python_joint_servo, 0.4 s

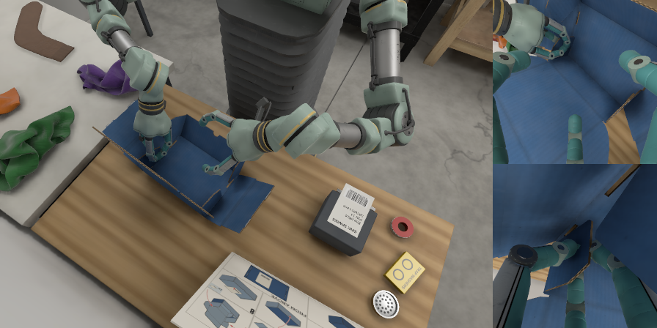R joints 74 29 -87 97 -154 89 139, 595 -104 38, 43 6 -90, 3 100 8, 0, tips 0 -6 144, 2 7 146, -7 5 146. L joints 53 33 -36 99 -122 98 153, 536 83 172, 12 -73 -67, -65 45 -61, 100, tips 0 58 147, 50 -29 146, -51 -29 146. Torso joints 325. Base. Camera 765 308 731, -36 -23 -90, -51 86 -1
right.servo_j([1.286, 0.500, -1.522, 1.693, -2.692, 1.554, 2.427])
right.gripper.move(0.000)
right.move_thumb(0.000, -0.006, 0.144)
right.move_index(0.002, 0.007, 0.146)
right.move_middle(-0.007, 0.005, 0.146)
left.servo_j([0.928, 0.581, -0.637, 1.736, -2.132, 1.703, 2.665])
left.gripper.move(0.100)
left.move_thumb(0.000, 0.058, 0.147)
left.move_index(0.050, -0.029, 0.146)
left.move_middle(-0.051, -0.029, 0.146)
torso.move(0.325)
base.move(0.000, 0.000, 0.000)

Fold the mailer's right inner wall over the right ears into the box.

right.servo_j([1.274, 0.492, -1.527, 1.673, -2.680, 1.548, 2.418])
right.gripper.move(0.040)
right.move_thumb(0.000, 0.019, 0.126)
right.move_index(-0.030, -0.017, 0.112)
right.move_middle(0.027, -0.015, 0.114)
left.servo_j([0.728, 0.569, -0.471, 1.613, -1.879, 1.656, 2.547])
left.gripper.move(0.101)
left.move_middle(-0.050, -0.029, 0.146)
